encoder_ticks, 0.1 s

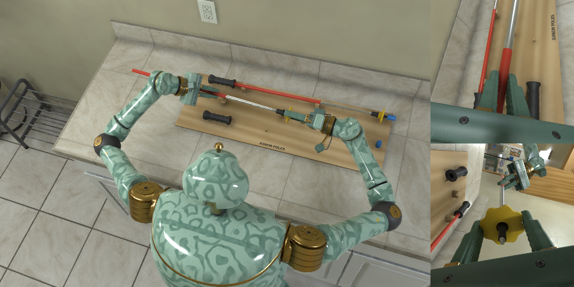R joints 62 45 -52 95 -52 56 156, 528 -80 201, 8 100 -3, -44 6 89, 54. L joints 68 56 -44 103 -102 75 -93, 553 203 195, 39 -71 -59, -80 7 -60, 12. Torso joints 319. Base. Camera -293 -273 1523, 42 26 -87, 32 -94 -13
2752,2557,1456,3125,1454,2683,3825,54,2823,2690,1552,3221,893,2902,984,12,319,0,0,2048

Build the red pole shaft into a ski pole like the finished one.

2767,2564,1431,3125,1482,2669,3961,72,2819,2691,1556,3227,894,2892,987,0,319,0,0,2048
